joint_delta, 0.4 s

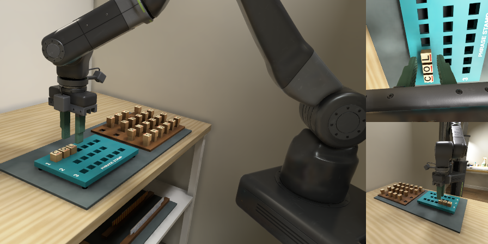R joints -55 54 70 0 56 -69, 455 445 79, 0 0 -100, -84 -55 0, 33. Torso joints 470. Base. Camera -258 613 403, 77 -54 -34, -53 -84 13

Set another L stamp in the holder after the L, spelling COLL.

R568460562500479432500
